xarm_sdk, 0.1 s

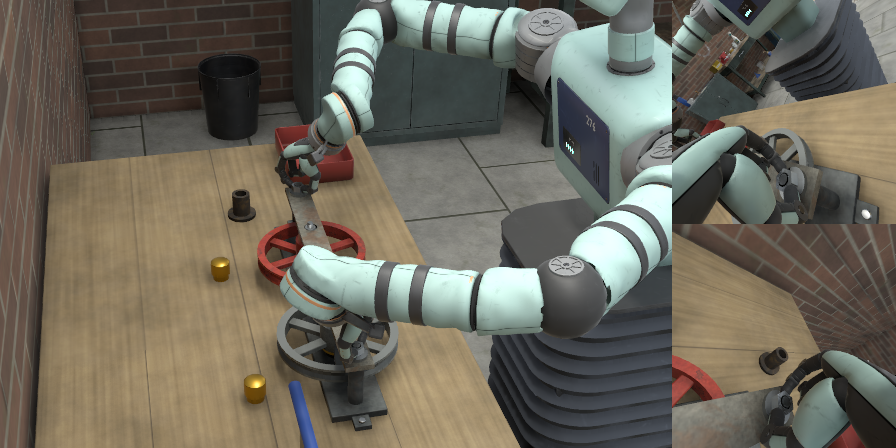R 516 -220 98, 1 0 -100, 60 -80 1, 9, tips 15 25 90, 16 55 92, 5 38 53. L 517 223 100, 0 0 -100, 57 82 0, 9, tips 14 -24 90, 14 -55 93, 6 -38 53. Base. Camera 768 1246 970, -18 -83 -53, -98 21 0
right.set_servo_cartesian([515.8, -219.8, 98.4, 179.7, -0.3, 36.7])
right.set_gripper_position(95)
right.move_thumb(14.7, 24.8, 89.9)
right.move_index(15.9, 55.1, 92.4)
right.move_middle(5.4, 37.8, 52.8)
left.set_servo_cartesian([517.0, 223.2, 99.5, -180.0, 0.0, 145.2])
left.set_gripper_position(97)
left.move_thumb(14.5, -24.5, 90.3)
left.move_index(14.5, -54.6, 92.6)
left.move_middle(5.7, -37.9, 52.7)
base.move(0.0, 0.0, 0.0)

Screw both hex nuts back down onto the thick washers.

right.set_servo_cartesian([516.1, -219.4, 98.8, 179.7, -0.2, 46.7])
right.set_gripper_position(138)
right.move_thumb(14.8, 20.9, 89.9)
right.move_index(15.9, 57.1, 91.4)
right.move_middle(5.4, 37.8, 52.7)
left.set_servo_cartesian([517.4, 223.7, 98.9, -179.9, -0.1, 155.2])
left.set_gripper_position(142)
left.move_thumb(14.5, -20.5, 90.3)
left.move_index(14.5, -57.6, 91.6)
left.move_middle(5.8, -37.9, 52.6)
